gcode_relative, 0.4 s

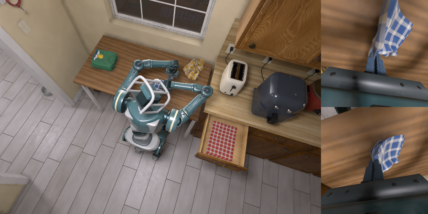R 339 -39 949, 26 15 -96, -2 99 15, 4. L 481 -34 937, -6 13 -99, -2 99 14, 4. Base. Camera -411 -260 2278, 40 14 -91, 36 -93 2

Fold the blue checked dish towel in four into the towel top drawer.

T1 G91 G1 X-0.3 Y-32.6 Z-12.8 A0.0 B0.0 C0.0 S5.3
T2 G91 G1 X-0.1 Y-32.6 Z-13.1 A0.0 B0.0 C0.0 S2.3
